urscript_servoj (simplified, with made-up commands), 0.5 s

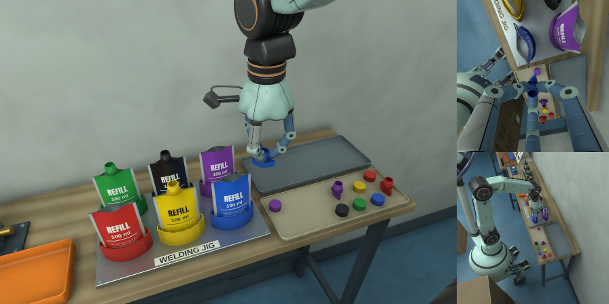R joints 7 -6 116 1 59 60, 344 -43 182, 0 -1 -100, 38 -92 1, 14, tips 0 -15 145, 13 8 146, -13 7 146. Torso joints 166. Camera 33 278 523, 63 -48 -61, -63 -78 -4
servoj([0.1243, -0.1053, 2.0329, 0.0200, 1.0228, 1.0438])
rq_move(230)
set_thumb([0.000, -0.015, 0.145])
set_index([0.013, 0.008, 0.146])
set_middle([-0.013, 0.007, 0.146])
set_torso([0.166])

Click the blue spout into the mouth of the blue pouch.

servoj([-0.0498, -0.0487, 1.9621, -0.0079, 1.0369, 0.7743])
rq_move(209)
set_thumb([0.000, 0.013, 0.127])
set_index([-0.021, -0.012, 0.116])
set_middle([0.022, -0.013, 0.115])
